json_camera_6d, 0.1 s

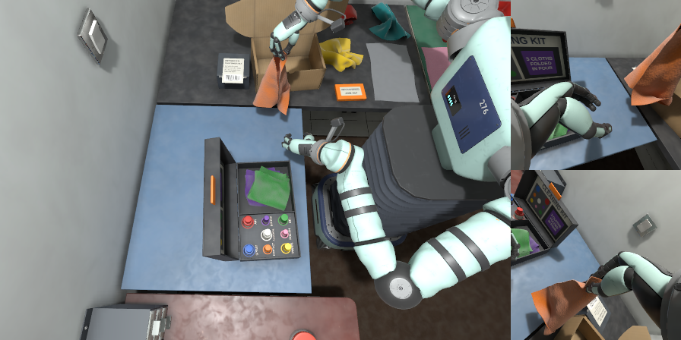R 71 -304 735, -2 38 92, -96 24 -12, 0, tips 11 34 105, 18 38 104, 4 41 106. L 127 -101 822, 8 -44 90, 98 -15 -15, 36, tips 13 -15 104, 18 -64 105, 4 -64 105. Base. Camera 870, 2 -39 -92
{"right": {"position": [0.071, -0.304, 0.735], "rotation": [0.266, 0.892, -0.365, -0.964, 0.239, -0.119], "gripper": 0.000, "thumb": [0.011, 0.034, 0.105], "index": [0.018, 0.038, 0.104], "middle": [0.004, 0.041, 0.106]}, "left": {"position": [0.127, -0.101, 0.822], "rotation": [-0.197, -0.887, -0.416, 0.977, -0.146, -0.153], "gripper": 0.036, "thumb": [0.013, -0.015, 0.104], "index": [0.018, -0.064, 0.105], "middle": [0.004, -0.064, 0.105]}, "base": [0.000, 0.000, 0.000]}

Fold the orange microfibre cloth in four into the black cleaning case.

{"right": {"position": [0.071, -0.304, 0.735], "rotation": [0.266, 0.892, -0.366, -0.964, 0.239, -0.120], "gripper": 0.000, "thumb": [0.016, 0.061, 0.091], "index": [0.015, 0.024, 0.096], "middle": [0.004, 0.031, 0.100]}, "left": {"position": [0.124, -0.106, 0.828], "rotation": [-0.294, -0.820, -0.491, 0.955, -0.228, -0.190], "gripper": 0.036, "thumb": [0.013, -0.015, 0.104], "index": [0.018, -0.063, 0.105], "middle": [0.004, -0.064, 0.105]}, "base": [0.000, 0.000, 0.000]}
